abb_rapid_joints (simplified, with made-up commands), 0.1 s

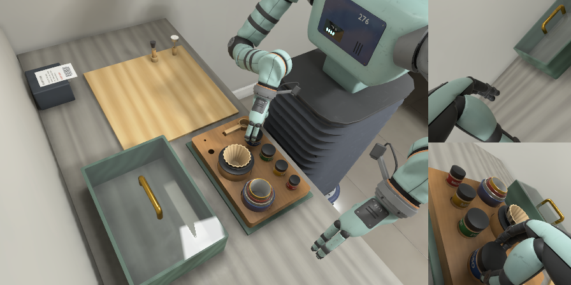R joints 32 17 -50 125 47 -112 75, 362 20 836, -1 3 -100, 87 50 1, 38, tips 12 14 104, 20 65 105, 5 64 105. L joints 46 100 -39 118 91 -63 61, 479 382 1000, 0 0 -100, -100 0 0, 81, tips 13 10 103, 18 -89 104, 3 -89 105. Torso joints 233. Base. Camera 815 417 1529, -37 -49 -79, -85 53 8
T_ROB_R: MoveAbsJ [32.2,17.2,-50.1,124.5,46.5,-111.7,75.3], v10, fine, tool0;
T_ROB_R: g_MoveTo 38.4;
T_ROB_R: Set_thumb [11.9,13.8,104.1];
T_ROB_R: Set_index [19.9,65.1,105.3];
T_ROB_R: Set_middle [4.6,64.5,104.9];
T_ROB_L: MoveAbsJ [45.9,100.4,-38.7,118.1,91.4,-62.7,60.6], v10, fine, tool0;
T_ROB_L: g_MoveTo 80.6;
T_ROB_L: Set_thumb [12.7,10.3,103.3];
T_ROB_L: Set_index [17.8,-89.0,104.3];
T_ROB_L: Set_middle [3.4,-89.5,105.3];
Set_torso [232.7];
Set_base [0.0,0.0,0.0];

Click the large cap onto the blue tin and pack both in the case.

T_ROB_R: MoveAbsJ [32.3,17.2,-50.1,124.5,46.6,-111.8,75.3], v10, fine, tool0;
T_ROB_R: g_MoveTo 39.6;
T_ROB_R: Set_thumb [11.9,12.3,104.1];
T_ROB_R: Set_index [20.0,66.7,105.2];
T_ROB_R: Set_middle [4.6,65.4,104.9];
T_ROB_L: MoveAbsJ [45.9,100.3,-38.7,118.1,91.4,-62.7,60.6], v10, fine, tool0;
Set_base [0.1,0.1,0.0];
